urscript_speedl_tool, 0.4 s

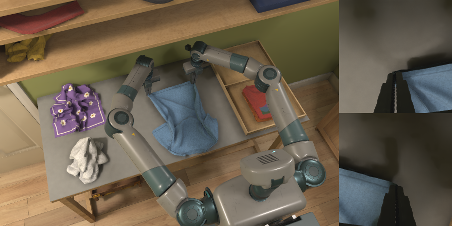R 119 1334 951, -5 100 4, 92 3 40, 3. L -125 1330 875, -2 100 7, 94 -1 34, 5. Base. Camera 2191, -1 87 49, 100 1 0

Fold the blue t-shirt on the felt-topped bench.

speedl(in_tool([-0.108, -0.001, -0.078, 0.13, 0.10, 0.08]), a=5) # right
rq_move(255) # right
speedl(in_tool([-0.109, -0.004, -0.071, -0.16, 0.08, 0.00]), a=5) # left
rq_move(242) # left
set_base([0.000, 0.000, 0.000])
